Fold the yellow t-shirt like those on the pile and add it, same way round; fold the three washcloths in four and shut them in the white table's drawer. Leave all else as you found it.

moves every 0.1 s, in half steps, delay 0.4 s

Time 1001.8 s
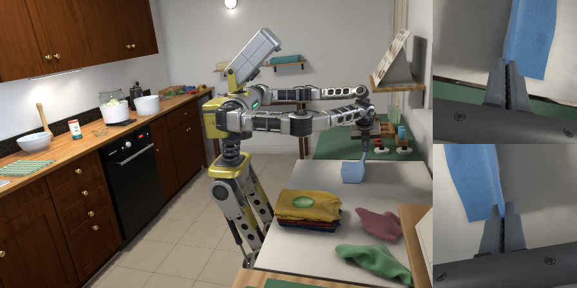C518 R641639581518593533593495465003e563586538 L659638631485585449407505535002e605592696

R499534496495498487500e489510481 L497534499495498487500
R493534498495500485500 L492532501495500485500
R486530503494500483500 L484532504494500483500
R481530505494500483500 L481530507494500483500
R479528506494500483500 L477528508494500483500
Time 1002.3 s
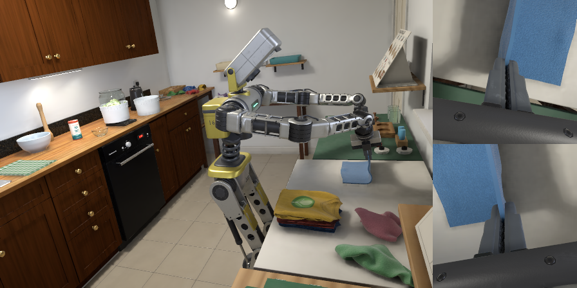C518 R642648580527592530593484467003e561591537 L660648629495584446407516534002e603597699

R477528506495500485500 L477526508494500483500
R479524506495500485500 L479524507495500485500
R481522505495500487500 L479522507495500487500
R481520505496498489500 L481520507496500489500
R481518507498498488500 L481518507496500489500
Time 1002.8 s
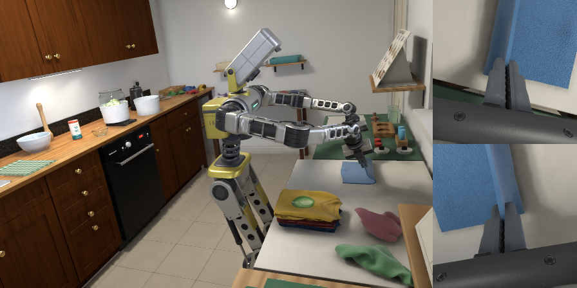C518 R639656581539589525590470468003e557594530 L656655631506581442410530532002e597602708

R483516506496500489500 L483516506498500488500
R485516505497500491500 L483516506498500490500
R485514505497500492500 L486514507497500492500e488498515
R484512504497500492500 L487512505497500492500e488494515
R486510503497500492500 L487510505497500492500
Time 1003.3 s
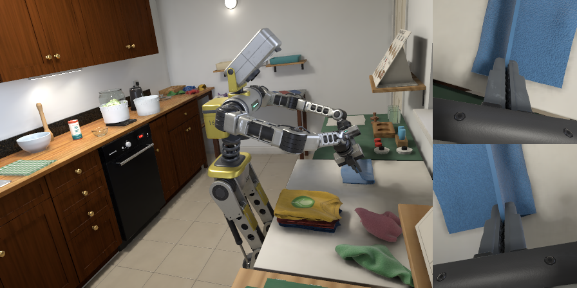C518 R633662583550584522585457470003e553597525 L650661633517577438415543531002e591604716

R489510504497500492500 L487508505498500494500
R489508504497500492500 L489508506498500494500
R491506503498500494500 L491508503498500494500
R494504502 L494504502
R498500501499500498500
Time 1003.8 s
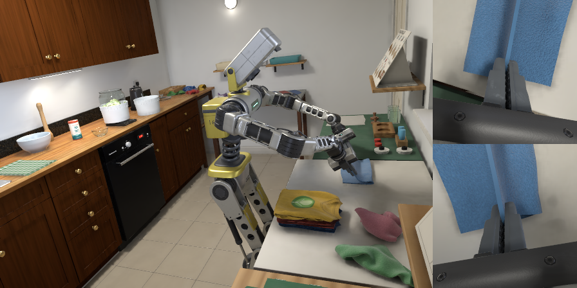C518 R629665584556581520582451471003e550600524 L646664634522574436418549530002e588604721

hold
hold
R497502499499500498500 L496502501499500498500
R494504500499502496500 L492504503498500494500
R492506501498502494500 L489506504497498492500
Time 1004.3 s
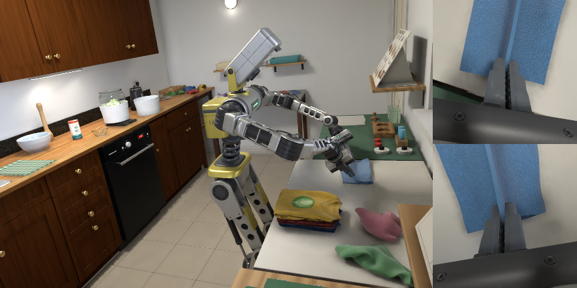C518 R627666585559579519580447472003e549602523 L644666635524572435420552529002e586604722

R489508500498500494500 L487508505497498492500
R485510501497500492500 L484510504497500492500
R485510501497500492500e492510496 L482510504497500492500
R485508501497500492500 L483510506497500492500
R487506500497500492500 L485510505498500494500
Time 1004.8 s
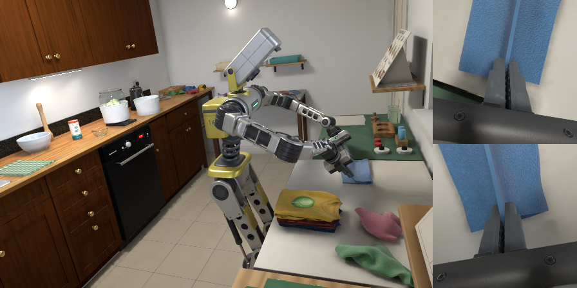C518 R626667585561577518578445472003e548603523 L642667635527571434422556528002e585604724

R490506502498502494500 L488506502498500494500
R494504500499502496500 L491504503
hold
R499502498
hold
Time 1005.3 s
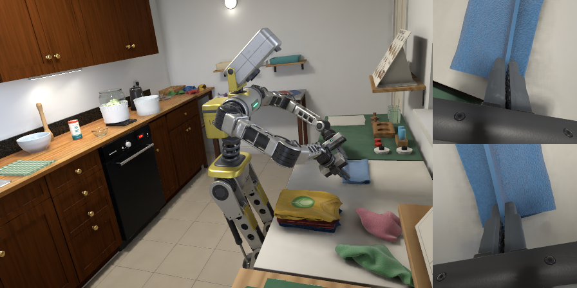C518 R622670586566574516575439473003e545607522 L638670636531567433425561526002e582604727

hold
R504494499498498501513 L506496498501500497513
R508490497498498501517 L510494498501500497517
R501490497 L505492502
R491494499 L496494506
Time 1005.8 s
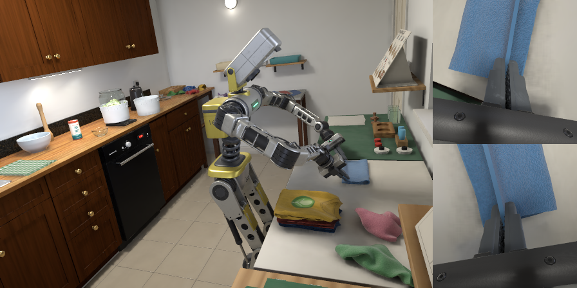C518 R621670586566573516574439473003e544608522 L637670637531567432426561526002e581604727

R481494500 L485494512
R473492501 L478492516
R467488501 L476488522
R464484500 L472482523
R465474502 L470472524
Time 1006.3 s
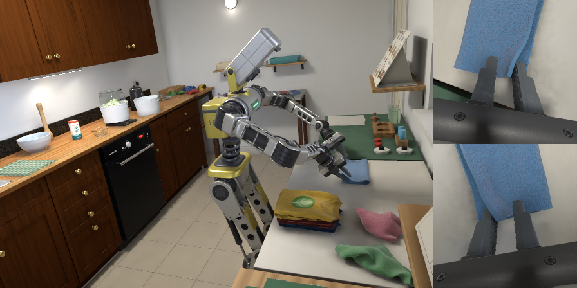C518 R621668585566573516574438474020e544606521 L638668637532567433426562527019e581603728

R467462501 L473462520
R473452501 L478454516
R481452500 L485452512
R492468501 L493468505
L498488501
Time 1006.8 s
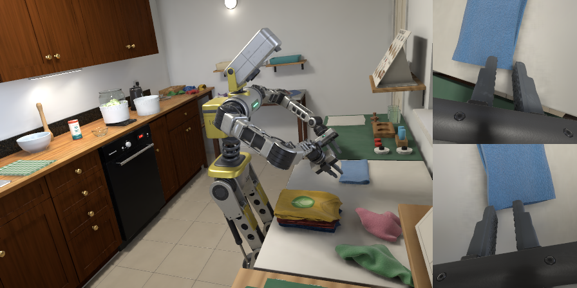C518 R612663585566573516574438474020e540606517 L630663643532567433426562526019e576597734

L500500500
hold
R499498498
R498494494502502499500e499492496 L501498497501496504500
R498490488503506501500 L502494493504492505500
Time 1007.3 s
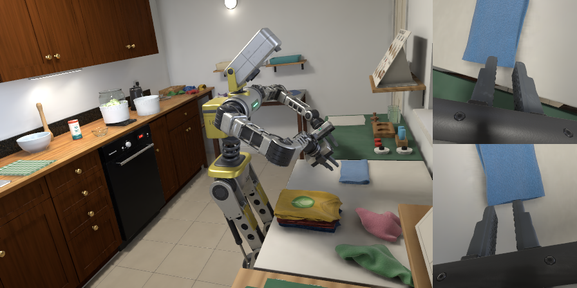C518 R608655586566573516574439474020e539602514 L628655646532567433426562526019e573591738

R497490486503510503500 L503490490504490505500
R496488484505510502500 L504490492504488505500
R496488484505510502500 L504492492504488505500
R498486482506510504511 L503492490505488507500
R497484480506512504500 L504492488505486507500
R496484478506514504500 L504492488505484507509
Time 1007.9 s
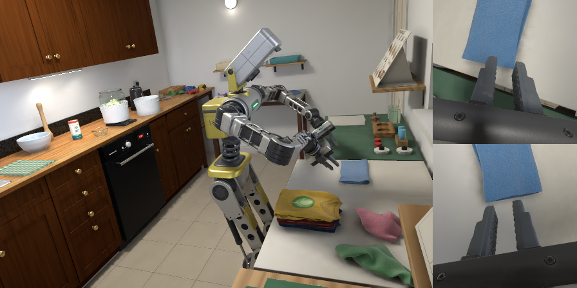C518 R608653584566574514574440470020e538600513 L628654644533569436423559524019e573591737

R496484478506514504500 L503492486507484508500
R497482475506514504508 L503490486507482508500
R496482472508516505500 L505490483507480508500
R495480470508518505500 L504492482508480510500
R496480465508520505500 L504492477509478512500
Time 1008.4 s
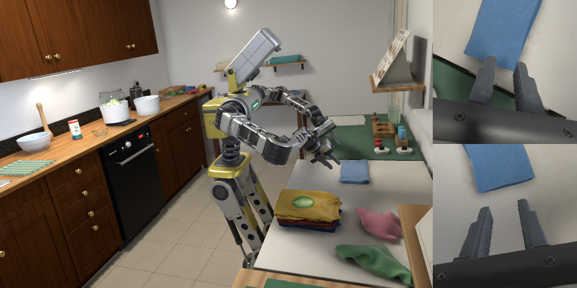C518 R607649578565575511572444459031e535598510 L629652642537574443417554516028e576594735

R497480463508520505510 L504492475509476512508e537516461
R498480460511520507500 L503494473509476514500
R496480459511522507500 L505496473509474514500
R497482456509524507500 L504498471509472514500
R496484455509524507512 L504496469509472514500
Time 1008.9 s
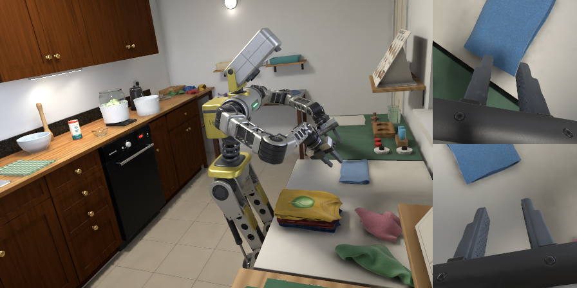C518 R605644571563578507567451444039e531596507 L630649637539581456411545503028e583599728

R497484450512524509500 L503498467512472515500
R498486448512524509500 L504498464512470515509
R498488448510526511500e481482488 L503500463507470514500
R498492448509526514509e488478491 L501502461505468513500
R500492447507524514500e492484495 L500504460504468511500
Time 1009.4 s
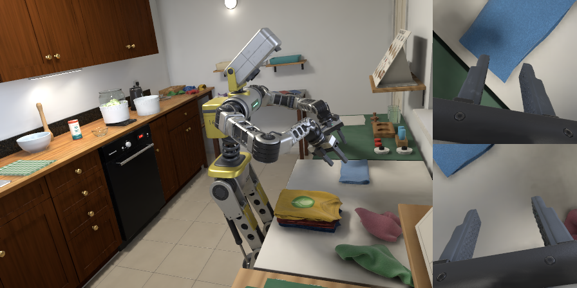C518 R604639559559581501555461426061e525592503 L631648629537589473407534484036e593604714

R502492446507522514500 L502506459504468511500
R502492446509522514500 L501510457502468510500
R501492444509524514508 L500512458500468511500
R504492445507522514500 L499514456502470510500
R504494447507520514500 L499516456502470510500
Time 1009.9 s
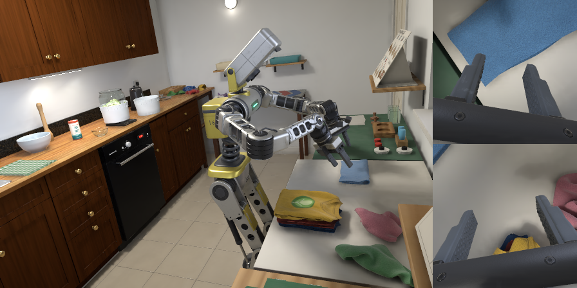C518 R604636545549587497540474412070e521588501 L632648619530595490412524459045e601608694

R505496449507520512500 L500518458502472510500
R504494452506520511500 L500518460501474508500
R504494454506518511500 L498518460501476508500
R505498456506516511510 L498518460501476508500
R504498458506516511500 L499516462500478506500
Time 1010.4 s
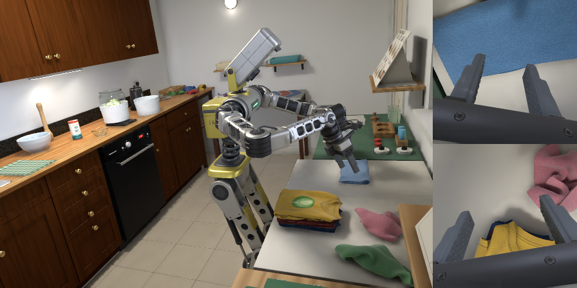C518 R604634530536593495523486404078e520586500 L631652607522598500426516435045e603610676

R505498460505516509500 L499516467500480506509
R504498464503514508500 L497516469500482506500
R505498466503512508500 L497516469499484504500
R506498470505510507500 L498516471499486504500
R504498471504510505500 L499514475499486504500
